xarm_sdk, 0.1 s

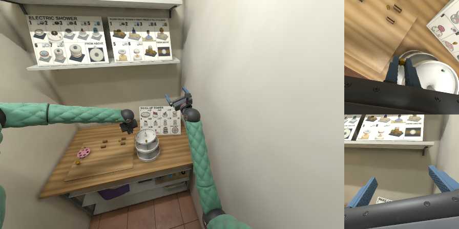R 816 47 1395, 85 48 24, 42 -87 26, 110. L 756 386 1077, 24 20 -95, 62 -78 -1, 14. Base. Camera 152 13 1713, 80 6 -59, 8 -100 0
right.set_servo_cartesian([816.4, 46.8, 1394.8, 47.8, -69.1, 159.6])
right.set_gripper_position(850)
left.set_servo_cartesian([756.0, 385.5, 1076.5, -179.6, -18.3, 38.4])
left.set_gripper_position(109)
base.move(0.0, 0.0, 0.0)

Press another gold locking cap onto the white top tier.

right.set_servo_cartesian([816.2, 47.3, 1395.0, 48.0, -69.1, 159.5])
left.set_servo_cartesian([779.2, 340.2, 1089.2, -180.1, -18.3, 29.6])
left.set_gripper_position(0)
